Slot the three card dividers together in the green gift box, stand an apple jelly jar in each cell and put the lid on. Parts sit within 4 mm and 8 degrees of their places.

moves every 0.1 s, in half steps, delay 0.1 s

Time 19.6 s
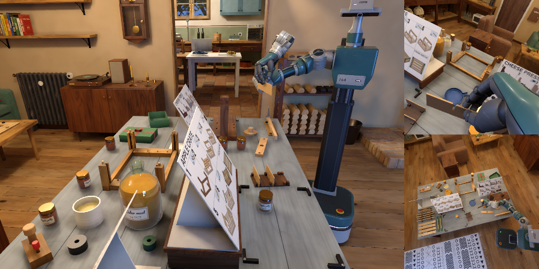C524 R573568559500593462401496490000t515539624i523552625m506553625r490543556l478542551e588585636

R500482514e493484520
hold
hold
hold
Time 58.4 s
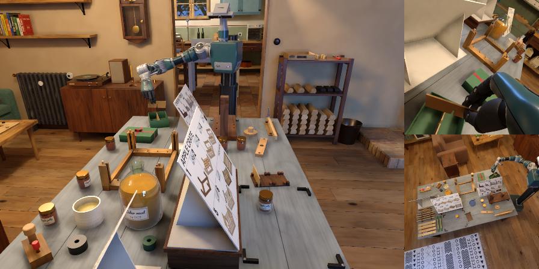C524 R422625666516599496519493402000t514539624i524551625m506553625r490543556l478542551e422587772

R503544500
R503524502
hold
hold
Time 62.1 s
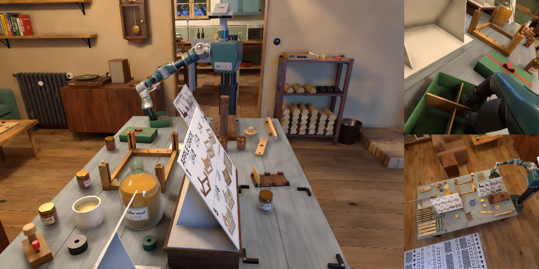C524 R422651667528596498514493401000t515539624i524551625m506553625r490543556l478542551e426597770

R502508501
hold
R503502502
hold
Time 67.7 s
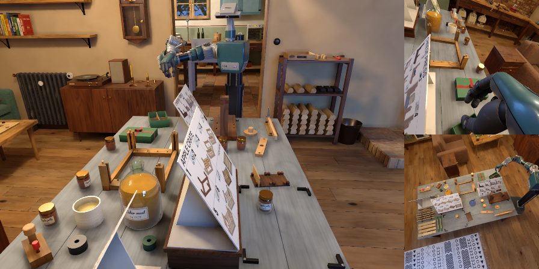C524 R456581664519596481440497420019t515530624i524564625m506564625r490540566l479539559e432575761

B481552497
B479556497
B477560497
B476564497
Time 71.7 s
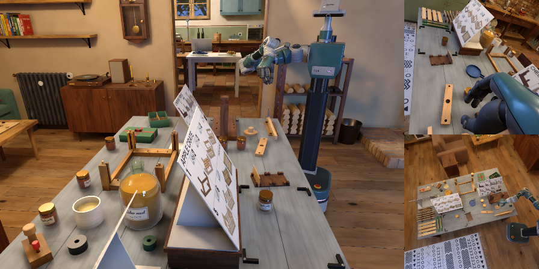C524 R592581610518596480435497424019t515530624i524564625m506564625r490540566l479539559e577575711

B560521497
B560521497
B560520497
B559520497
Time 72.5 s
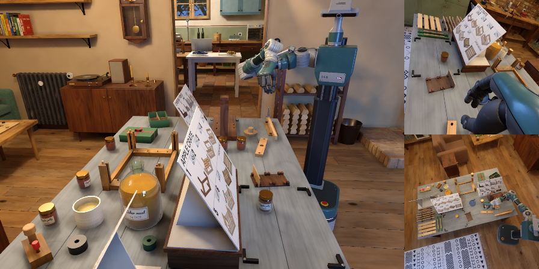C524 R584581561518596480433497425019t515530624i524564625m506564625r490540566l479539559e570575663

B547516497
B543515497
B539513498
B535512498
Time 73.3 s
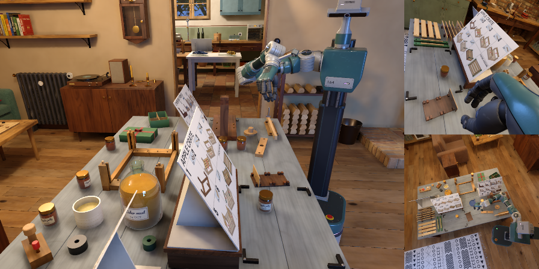C524 R577581531518596480433497426019t515530624i524564625m506564625r490540566l479539559e564575630

B508502499
hold
hold
hold
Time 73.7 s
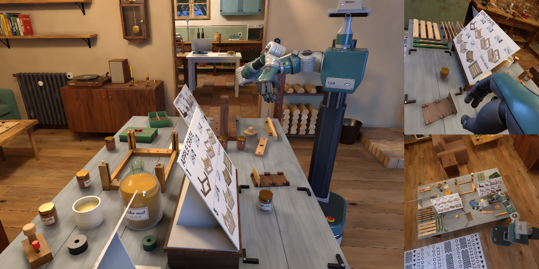C524 R576581528518596480432497426019t515530624i524564625m506564625r490540566l479539559e563575627

hold
hold
hold
hold
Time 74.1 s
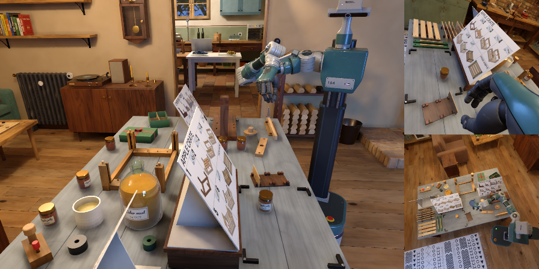C524 R576581528518596480432497426019t515530624i524564625m506564625r490540566l479539559e563575627

R497516493500508500500
R490536483500516500500
R484556474501524498500
R480566469501530498500
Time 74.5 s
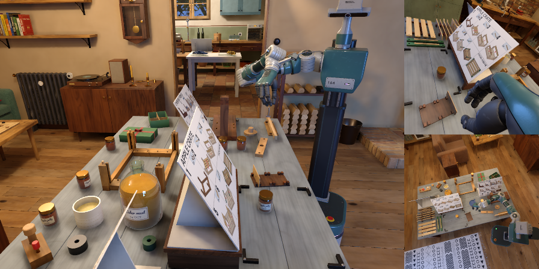C524 R575586526516596479427497432019t515530624i524564625m506564625r490540566l479539559e564577626

R478572465502536501500
R477576464502538501500
R475578463500538500500
R474582461500536500500
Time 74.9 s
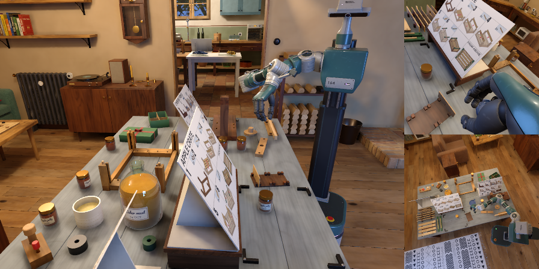C524 R569601518512596476412499452019t515530624i524564625m506564625r490540566l479539559e566583619

R470586459500536500500e521534456
R470590456500536500500e525532451
R470590456500536500500e528534447
R473588459500536500500e532534444
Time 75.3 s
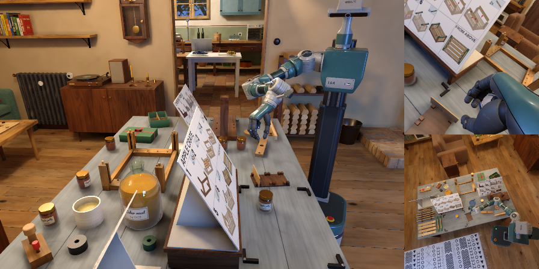C524 R563619509506597475403500475019t515530624i524564625m506564625r490540566l479539559e571590610

R480582469500530500500e530530455
R488574479500522500500
R494560491
R498542496
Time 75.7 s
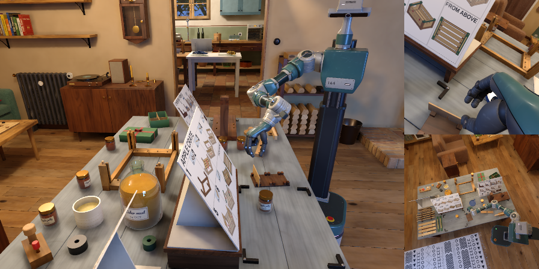C524 R559636503502597475400501494019t515530624i524564625m506564625r490540566l479539559e577597601

R500522500
hold
hold
hold
R502514501
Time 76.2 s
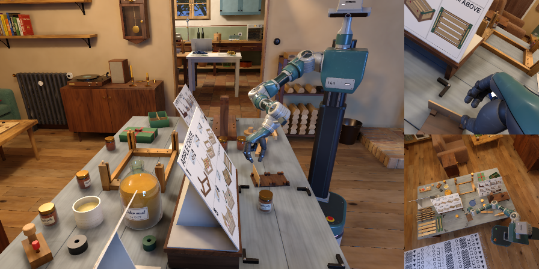C524 R558640503502597474400500494019t515530624i524564625m506564625r490540566l479539559e578599601

R502532501
R503546502
R504544501499500502500
R504536501
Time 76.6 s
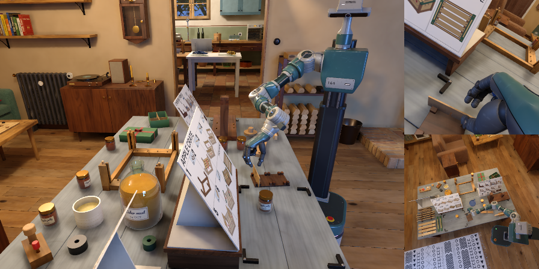C524 R558647503502597474400500494019t515530624i524564625m506564625r490540566l479539559e580601601

R502528501
R502516501
hold
hold
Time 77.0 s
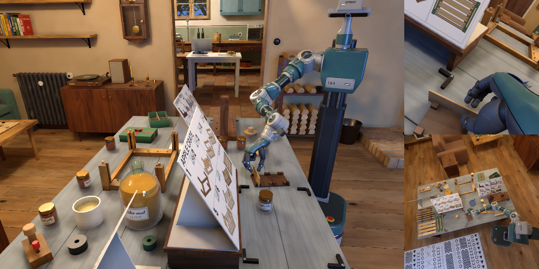C524 R558652503501597474400500494019t515530624i524564625m506564625r490540566l479539559e581603601

hold
R502500501t500505500i500495500m500495500
hold
R502502501i500495500m500495500
Rt500504500i500494500m500495500
Rt500504500i500495500m500495500
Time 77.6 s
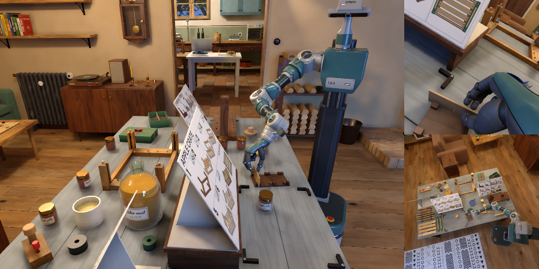C524 R558652503501596474400500494010t515534624i524560626m506560625r490540566l479539559e581604601

Rt500504500i500494500m500495500
Rt500504500i500494500m500495500
Rt500504500m500496500
R502500501t500505498i499497498m500498498r500500499
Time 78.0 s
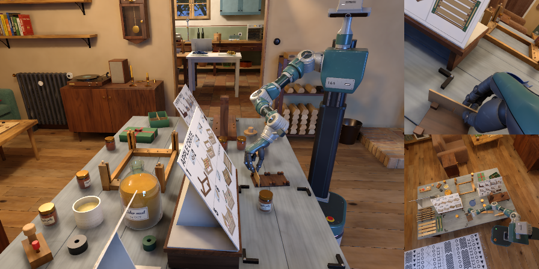C524 R558652503501597474400500494001t515538625i524554626m506554626r490540566l479539559e581604601

Rt501511496i498496497m500497497r500500497l500501498
Rt502515494i498494497m500495497l501500497
Rm500495497r500500497l501501497
R503486500t501513495i498492497m499494497r500500497l501501498
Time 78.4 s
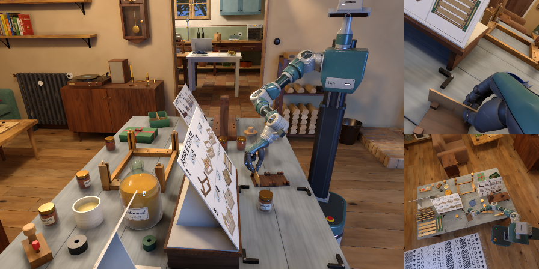C524 R558653503501597474400500494000t515540624i524553625m506553625r490540564l479539557e581604601

R503464500r500500497l500500498e491482496
R502436501r500500497l500500498
R503416502
R512406504500498500500r500501497l500501498
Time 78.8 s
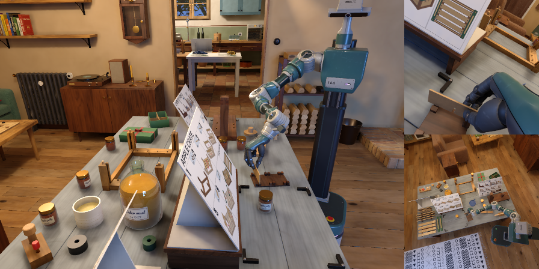C524 R558646503501596474400500495000t515540624i523553626m506553625r490540560l479540555e580601601

R524406507502492501500
R538418512502482501500e478472514
R550436519500470500500r499501498l500501498
R559450525500464500500
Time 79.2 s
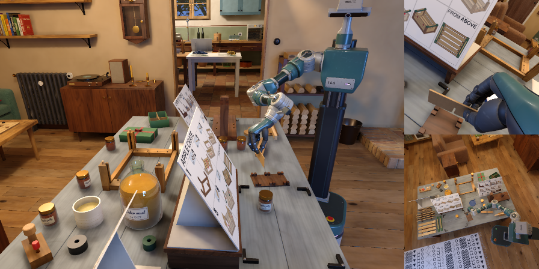C524 R562628504502597474401499488000t515540624i523553625m506553625r491541558l479541553e576595602

R566458525500460500500
R569458524499460502500r500502499
R569456524499460502500
R572456527500462500500
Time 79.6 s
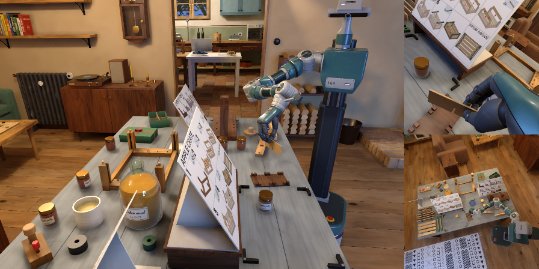C524 R574619509508596475407498463000t515540624i523553625m506553625r490542556l478542551e572593610

R575454526500462500500
R581452528500460500500e488478521
R584448531499460502500
R583450532499462502500
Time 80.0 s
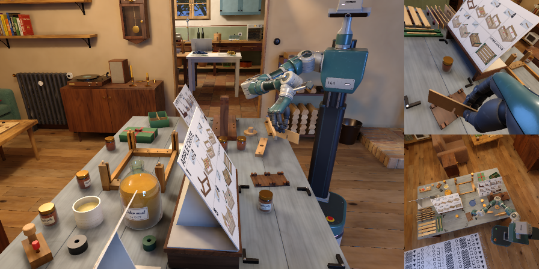C524 R589610515514596478421497439000t515540624i523553625m506553625r490543556l478542551e570590614

R576454527500462500500
R567458523500460500500
R561462521498460499500
R558464522498462499500
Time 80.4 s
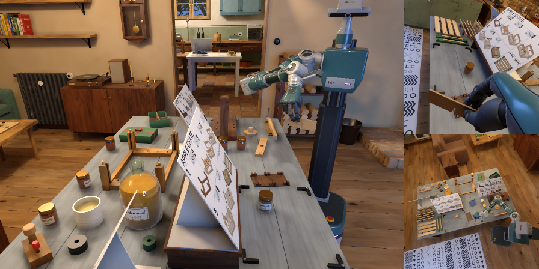C524 R604600521518597481441496420000t515540624i523553625m506553625r490543556l478542551e568586616

R559464520498462499500
R561462521500462500500
R561462521500460500500
R563462523498460499500
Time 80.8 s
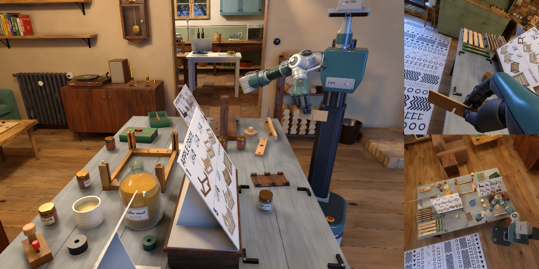C524 R616593526523596486465495407000t515540624i523553625m506553625r490543556l478542551e567584615

R565462522498462499500
R564462521498464499500
R559464520499466502500
R549472518500474500500
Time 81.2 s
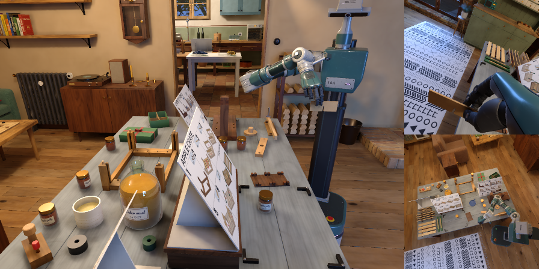C524 R628585531526596492491494401000t515540624i523553625m506553625r490543556l478542551e567582611

R538478512500480500500
R523488509500488500500
R512494504
hold
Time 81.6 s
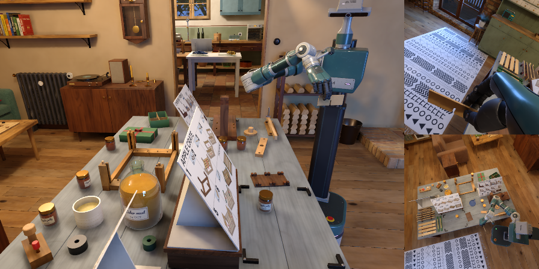C524 R636581534526596495506494400000t515540624i523553625m506553625r490543556l478542551e568580607

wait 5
R503500500
hold
hold
hold
B498499500
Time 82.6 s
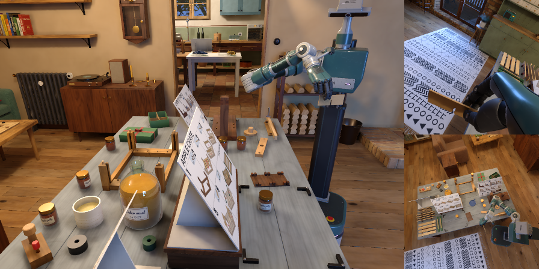C524 R636581534526596496507494400000t515540624i523553625m506553625r490543556l478542551e568580607

B493498500
B486495501
B477493501
B469490501
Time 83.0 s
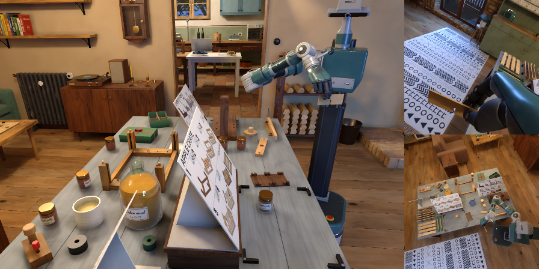C524 R637581537526596496507494400000t515540624i523553625m506553625r490543556l478542551e569580609

Rm500495498 B462488501
B456485502
B450483502
B444481503
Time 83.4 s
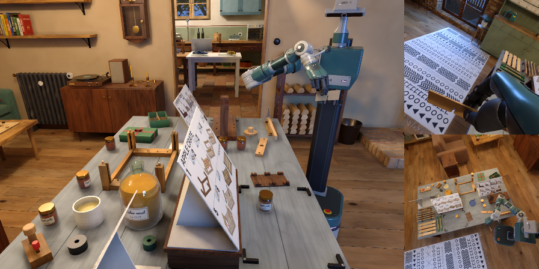C524 R640581554526596496507494400000t515540624i523553625m506554625r490543556l478542551e571580624

B439480503
B435479503
B433478502
B430477503
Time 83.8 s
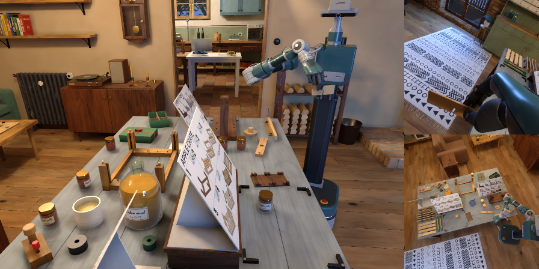C524 R646581580526596496508494401000t515540624i523553625m506554625r490543556l478542551e576580648

B429476503
B428476503
B428476503
B429476503
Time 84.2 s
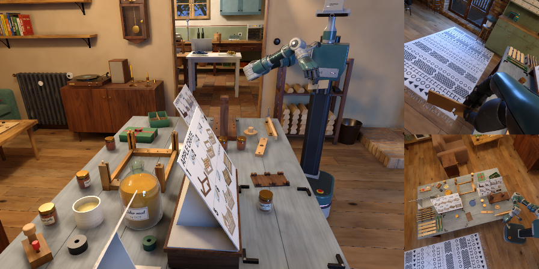C524 R651581610526596496509494401000t515540624i523553625m506554625r490543556l478542551e581580677

R504500501 B432477503
B435478503
B438480503
B443481502
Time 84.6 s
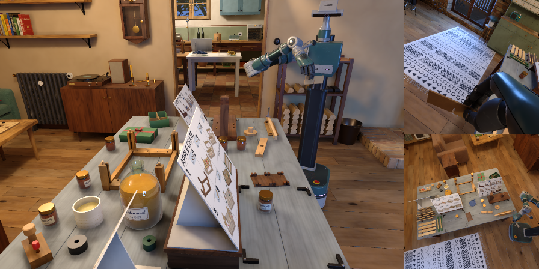C524 R656581638526596496510494401000t515540624i523553625m506554625r490543556l478542551e586580705

B448483502
B454485502
B460487502
B468489501
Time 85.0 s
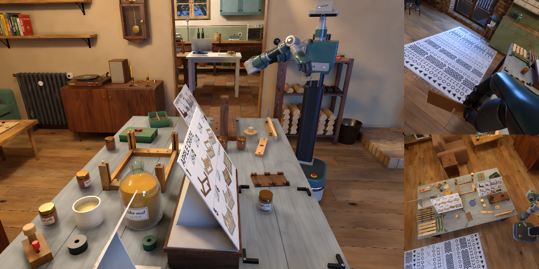C524 R660581659526596496510493401000t515540624i523553625m506554625r490543556l478542551e589580727

B475492501
B483494501
B491497501
B498498500
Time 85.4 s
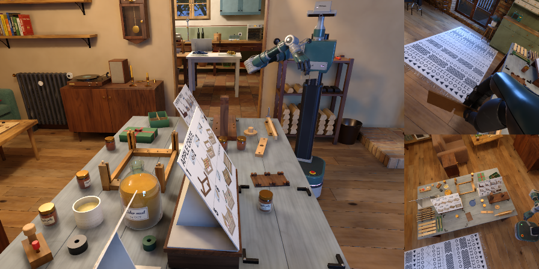C524 R662581669526596496510493401000t515540624i523553625m506554625r490543556l478542551e591580738

B502497500
B503492500
B505486501
B506481501
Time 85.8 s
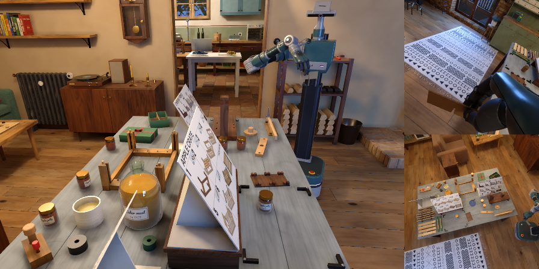C524 R660581669526596497510494401000t515540624i523553625m506554625r490543556l478542551e590580739

B508477501
B510473501
B512469501
B513465501
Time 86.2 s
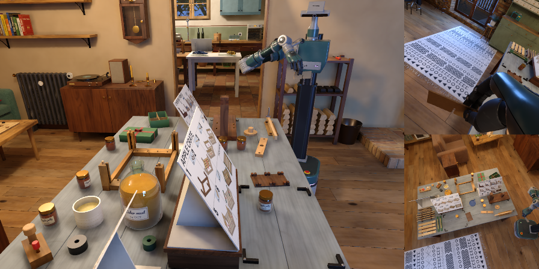C524 R650581670526596497511494401000t515540624i523553625m506554625r490543556l478542551e580580740

B514462502
B516458502
B517455502
B518452502
